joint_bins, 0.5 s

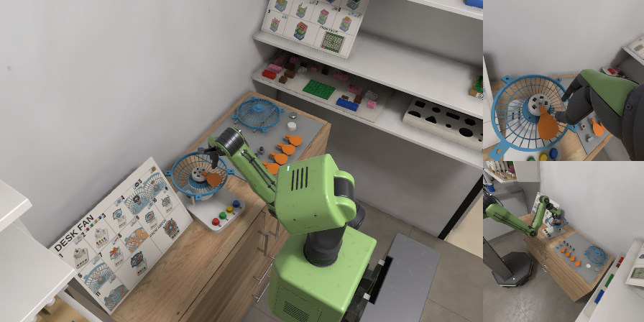R joints 31 21 116 -115 43, 544 -303 1023, 10 9 -99, 69 -72 0, 15, tips 15 26 124, 15 68 125, 6 43 74, -10 40 66. Torso joints 711. Base. Camera -22 421 2041, 35 -57 -74, -85 -53 1

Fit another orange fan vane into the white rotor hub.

111 169 89 127 185 39 128 128 128 128 128 128 128 128 128 128 128 128 128 128 128 128
